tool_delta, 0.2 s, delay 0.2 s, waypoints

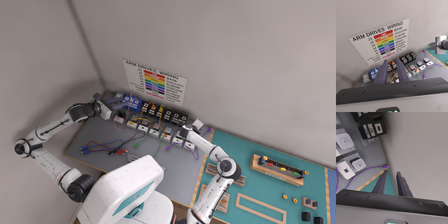R 255 1099 541, 51 71 49, 55 -70 45, 32. L -216 839 557, 55 55 62, 75 0 -66, 27. Base. Camera 1274, 2 86 51, 100 -3 0

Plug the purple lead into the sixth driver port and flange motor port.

R491509542506500440500 L500500500500501500500 B500500500
